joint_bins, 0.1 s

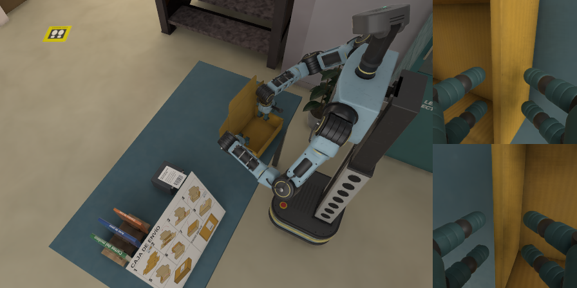R joints 44 11 -73 88 40 -110 -15, 394 -50 861, -2 -30 -95, 11 95 -30, 33, tips 19 -25 131, 19 24 131, -19 24 131, -19 -24 131. L joints 11 35 -18 96 67 -89 -79, 422 200 859, -7 -50 -86, 12 85 -51, 34, tips 18 25 131, 19 -25 131, -19 -25 131, -19 25 131. Torso joints 778. Base. Camera 108 932 2121, 29 -46 -84, -88 -48 -4

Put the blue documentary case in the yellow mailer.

134 135 124 138 137 129 126 58 128 128 128 128 127 128 128 127 128 128 129 128 131 132 132 132 129 121 134 76 128 128 128 128 128 128 128 128 128 128 128 128 128 128 128 128
